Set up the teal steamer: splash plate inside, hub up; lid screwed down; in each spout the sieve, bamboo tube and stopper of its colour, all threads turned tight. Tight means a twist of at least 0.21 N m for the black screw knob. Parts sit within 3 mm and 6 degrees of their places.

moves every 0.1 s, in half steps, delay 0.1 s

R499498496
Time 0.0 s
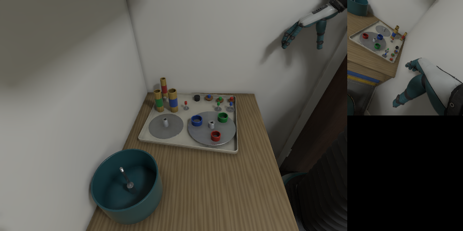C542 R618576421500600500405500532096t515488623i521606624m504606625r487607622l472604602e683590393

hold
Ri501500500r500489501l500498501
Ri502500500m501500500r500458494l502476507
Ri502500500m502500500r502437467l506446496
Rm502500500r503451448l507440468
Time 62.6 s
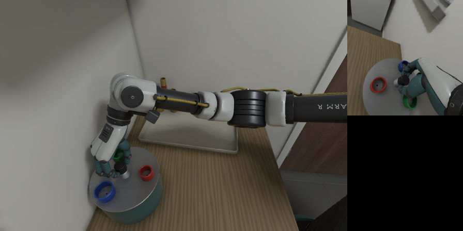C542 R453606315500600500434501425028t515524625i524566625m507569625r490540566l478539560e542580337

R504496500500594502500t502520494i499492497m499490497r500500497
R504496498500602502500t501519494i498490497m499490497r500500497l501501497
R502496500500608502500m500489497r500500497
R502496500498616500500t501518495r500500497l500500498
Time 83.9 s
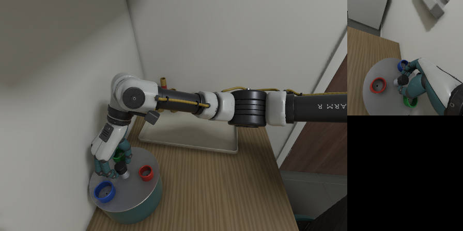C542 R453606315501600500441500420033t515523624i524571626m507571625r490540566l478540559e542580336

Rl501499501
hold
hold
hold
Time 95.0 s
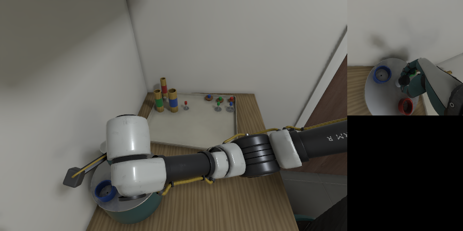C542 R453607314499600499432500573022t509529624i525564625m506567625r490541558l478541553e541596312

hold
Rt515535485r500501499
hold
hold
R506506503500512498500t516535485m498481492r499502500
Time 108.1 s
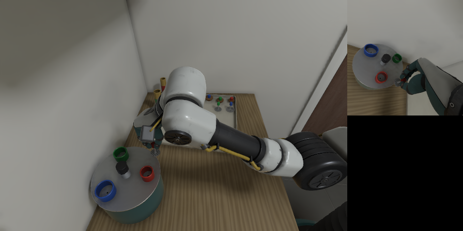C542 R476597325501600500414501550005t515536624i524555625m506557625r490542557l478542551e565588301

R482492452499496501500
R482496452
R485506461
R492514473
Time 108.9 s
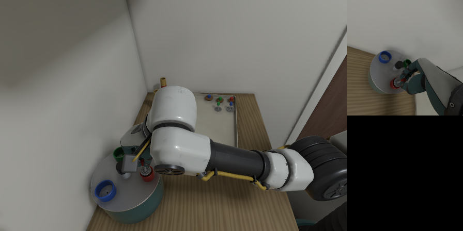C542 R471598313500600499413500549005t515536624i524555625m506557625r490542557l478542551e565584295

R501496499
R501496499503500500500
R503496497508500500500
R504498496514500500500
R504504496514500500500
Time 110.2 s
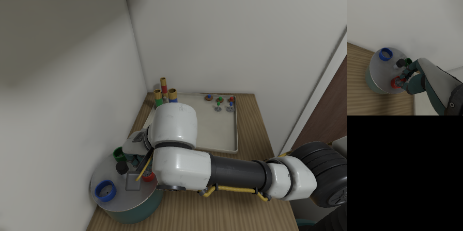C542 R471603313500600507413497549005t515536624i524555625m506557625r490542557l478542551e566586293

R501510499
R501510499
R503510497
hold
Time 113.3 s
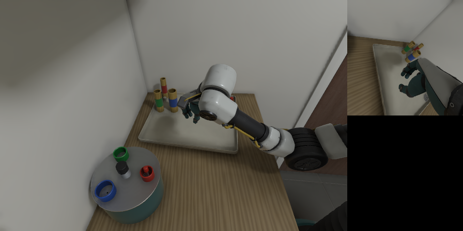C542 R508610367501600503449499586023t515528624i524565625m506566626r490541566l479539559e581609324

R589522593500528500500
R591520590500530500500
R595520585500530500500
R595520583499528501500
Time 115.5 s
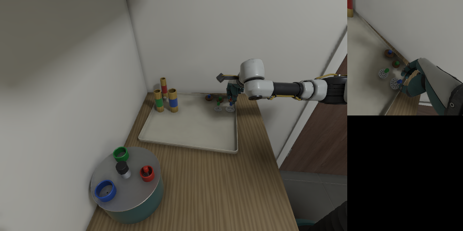C542 R556629412500600500498500600023t515528624i524565625m506566626r490541566l479539559e635600378

R500526497
R499524499t500505500i500495500m500494500
Rt500504500i500495500m500494500
R501504499t500504500i500495500m500494500
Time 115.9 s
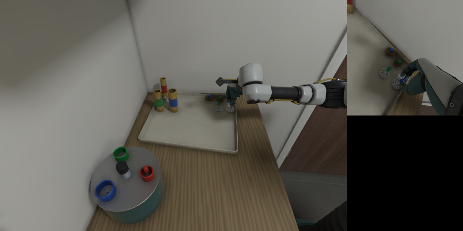C542 R556633412500600500498500600013t515533624i524561625m506560626r490541566l479539559e635604375

Rt500504500i499495500m500494499
Rt500499500i499495500m500499499
Ri500495500
Rt500505499i500499500m500497499
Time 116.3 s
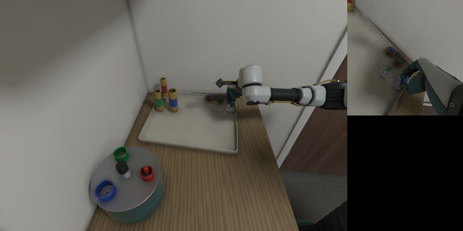C542 R556634412500600500498500600007t515534625i524555626m507556626r490541566l479539559e635604375

Rt501511498i499499499m499495499r500500498l500500499
Rt501512497i499499499m499494498r500500497l501500497
Ri499497498
Rt500509497i499496498r499500497l501500497
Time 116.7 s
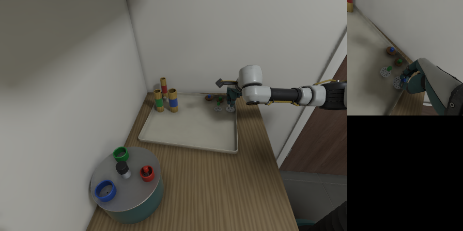C542 R556634412500600500498500600005t515536625i524555626m506556626r491541565l479539558e635604375

Rr499500497
R501488499r500500497l500500498
R503474497501502501500
R498456496501500501500r500501497l500501498
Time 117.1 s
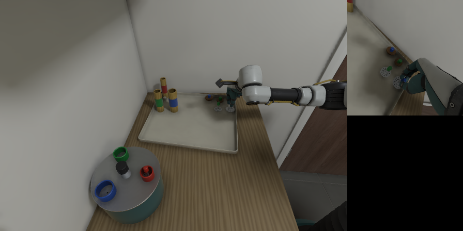C542 R556634412500600500498500600005t516536625i523555625m506556626r490540561l479539555e635604375

R494448494501496501500
R483446492500492500500
R471450487500488500500r500501498l500501498
R454450481499484501500
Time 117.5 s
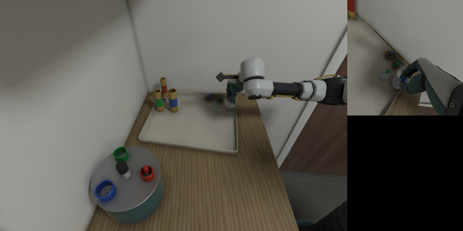C542 R555626412500600501496499600005t516536625i523555625m506556626r490541558l479540553e634601377

R439446475500480500500
R424440469500474500500
R410436464500470500500
R404436461501468501500t499508498r499501499
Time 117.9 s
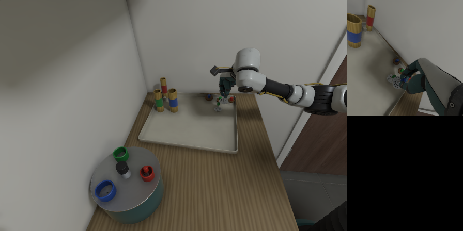C542 R544617408500600500484500599005t516536625i523555625m506556626r490542557l478541551e619606370

R401434461501468501500
R409438463501470501500
R417442468501474501500
R434456473500478500500
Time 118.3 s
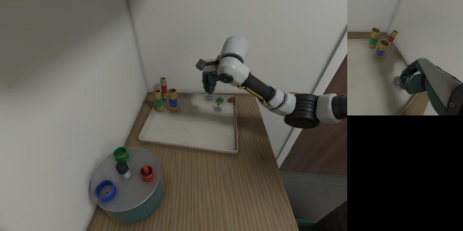C542 R525605401499600500464500593005t515536625i523555625m506556626r490543556l478541551e596604357

R451466479500484500500
R473478485500490500500
R488488492501496501500
hold
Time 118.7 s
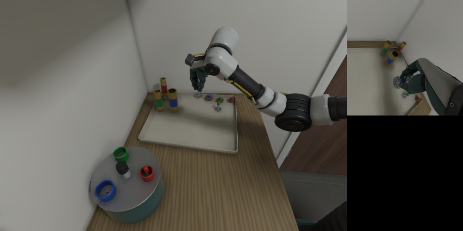C542 R515599397500600499454500589005t515536625i523555625m506556626r490543556l478541551e585599351

R503496500
Rt498509497
hold
hold
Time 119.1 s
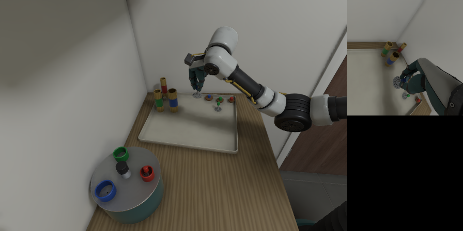C542 R515599397500600500453500588005t515536625i523555625m506556626r490543556l478541551e585599351

B501503504
B502513517
Rt499509497m500494497 B504528536
B506541553
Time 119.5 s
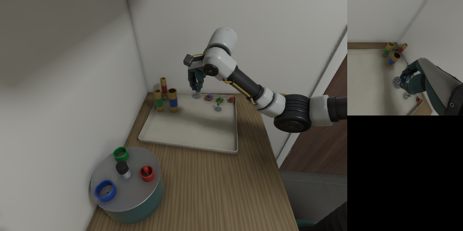C542 R512599394499600500452500588005t514536625i523555625m506556626r490543556l478541551e583599348

Rt499510497i499496499m500493497 B507548562
B507550564
B507544558
Rt500511496 B505534545
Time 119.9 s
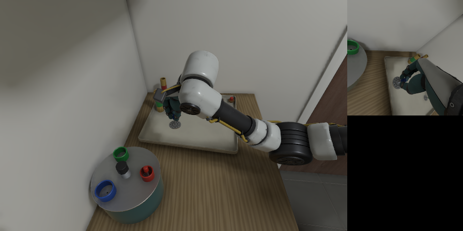C542 R488598349500600500438500578004t514536625i523555625m506556626r490543556l478541551e566599317

B503520527
Ri499495498
hold
hold
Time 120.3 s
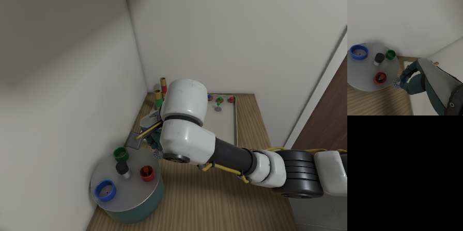C542 R480598326499600501431499573004t514536624i523555625m506556626r490543556l478541551e560599302

hold
Rt499510497i500497499
Rt499508498m500494497
hold
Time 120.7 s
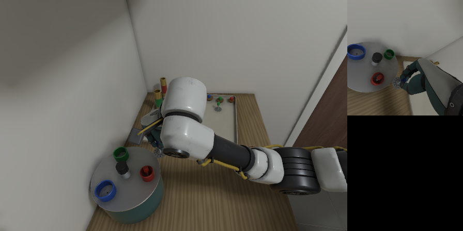C542 R480599327500600500431500573004t514536624i523554625m506556626r490543556l478541551e560599302

hold
Rt500510497
hold
hold
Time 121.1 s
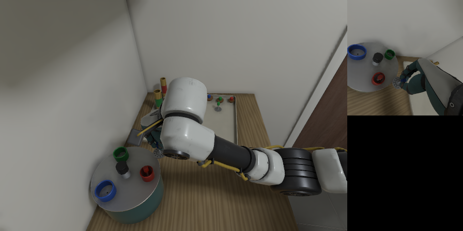C542 R480599327499600500431500573005t514535625i524554625m507556626r490543556l478541551e560599302

R490488494500496500500
R472480491500490500500
R447468485500482500500t500510497m499493497
R426460477500476500500
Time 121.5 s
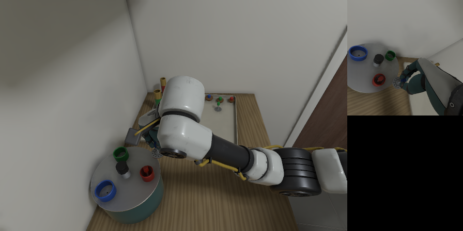C542 R477597327500600500430500571004t514535625i524554625m507556626r490543556l478541551e558597300

R408456464501472502500t500511497
R400458453501468502500t501512496i499496498m500492496
R404472436501466502500
R414488426501468502500
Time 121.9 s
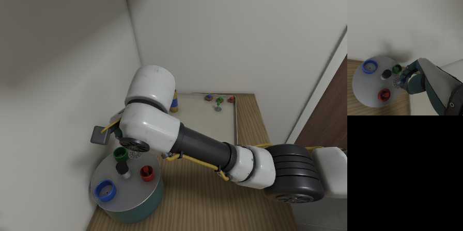C542 R461591321500600500418500558004t515536624i524554625m506556626r490543556l478541551e548583292

R434508421501472502500t500512496
R452518428501476502500
R469526444499480503500
R479528457499484503500
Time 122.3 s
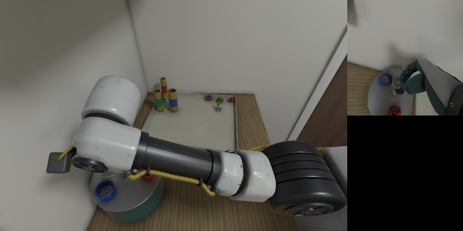C542 R447591308501600500409500541004t515536624i524554625m507556626r490543556l478541551e543571283

R488530472500488500500
R495530484500492500500
R500518493
hold
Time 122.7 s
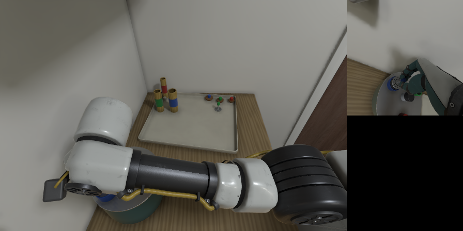C542 R443597302500600500406500533004t515536624i524554625m507556626r490543556l478541551e543570280

R504496500
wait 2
R503496498
R503496498501500502500
R505496497505500501500
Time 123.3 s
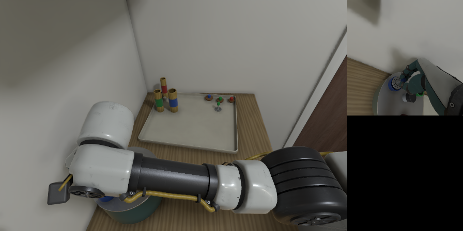C542 R443599302500600500406500533004t515536624i524554625m507556626r490543556l478541551e543571280

R507498496513500502500
R505502497
R505508497
R503510498
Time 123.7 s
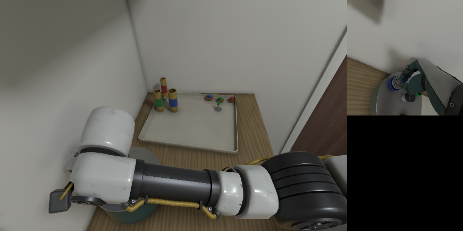C542 R444599302499600505406498533004t515536624i524554625m507556626r490543556l478541551e544573279

R503510498
R502508499
R503508498
R504508500
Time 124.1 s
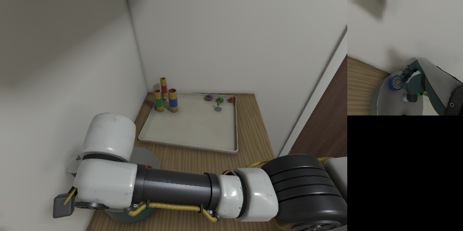C542 R444602302499600505406497533004t515536624i524554625m507556626r490543556l478541551e544574279

R504510500
R504510500
R503510498
R503508498
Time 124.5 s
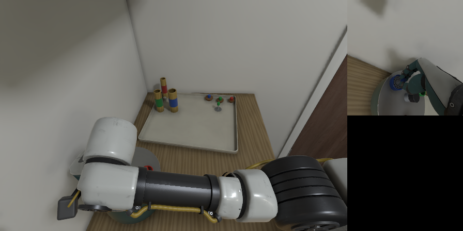C542 R444604302499600505406498533004t515536624i524554625m507556626r490543556l478541551e544575279

R503508498
R503506498
hold
hold
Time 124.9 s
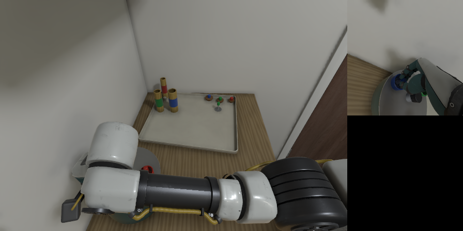C542 R444607302499600505406498533004t515536624i524554625m507556626r490543556l478541551e545576279

hold
Rt500506498i499498499m499496498
R503494498t500501500i500499500m500499500
Rt500498500i500502500m500502500
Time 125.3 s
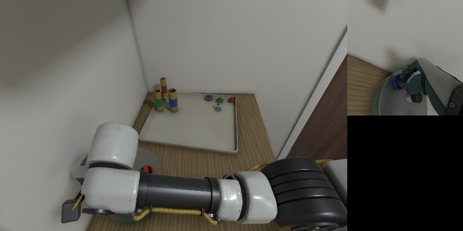C542 R444607302499600505406498533005t515535624i524555625m507556626r490543556l478541551e545576279

R504490500t500496500i500504500m500504500
R506480499t500492500i501509500m500511499r500499502l500499502
R507466500i500509500r500499504l500499504
R511452507t500497500m500505500l500499503
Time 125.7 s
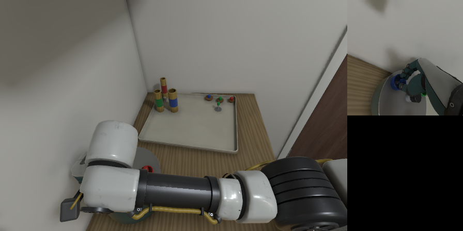C542 R444605302499600505406498533018t515529625i525561625m507564626r490542557l478541552e544576279

R521446520r500499506l501499505
R541456541m500499500
R557472559500502500500t500501500i500500501r500499505l501499504
R565490570500514500500r500500502
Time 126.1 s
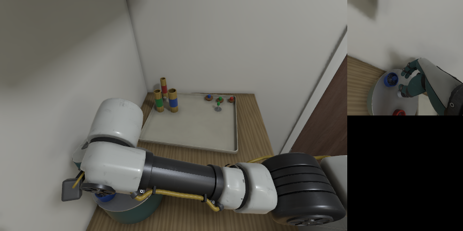C542 R448597307499600505406497533023t515528625i524565625m507566626r490541564l478539558e545577282

R566500572500526500500r500500501
R567510569500536500500
R567512569499540498500
R566514572499542498500
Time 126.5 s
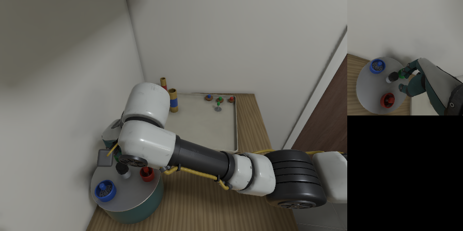C542 R460598320499600505413497548022t515528625i524565626m507566626r490540566l479539559e550588291

R566514572499544498500
R566516572500544500500
R566516572498544501500
R566516572498542501500
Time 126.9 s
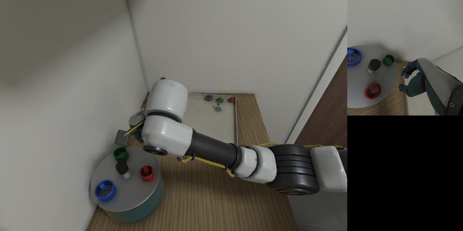C542 R472601334501600504430497571022t515528625i524565626m507566626r490540566l479539559e556594300

R566516572500542500500
R566516572500542500500
R566516572500544500500
R566516572497544499500
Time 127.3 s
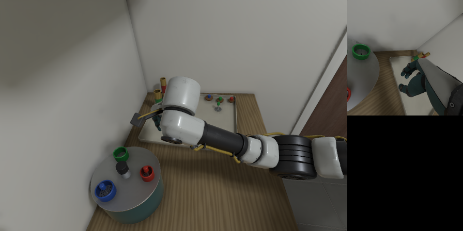C542 R484605348501600503452498588022t515528625i524565626m507566626r490540566l479539559e563598311

R568516571497544499500
R567514574500544500500
R566514572500542500500
R566514572500542500500
